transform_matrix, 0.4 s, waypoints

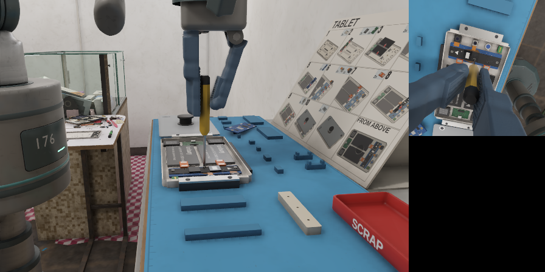R 566 -189 121, 0 0 -100, -95 -31 0, 12. Base. Camera 675 -641 203, -21 94 -26, 98 22 0
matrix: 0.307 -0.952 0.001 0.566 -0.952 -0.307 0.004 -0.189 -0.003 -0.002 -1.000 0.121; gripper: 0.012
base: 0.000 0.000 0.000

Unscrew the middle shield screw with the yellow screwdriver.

matrix: 0.814 -0.581 -0.001 0.567 -0.581 -0.814 0.002 -0.192 -0.002 0.000 -1.000 0.119; gripper: 0.003
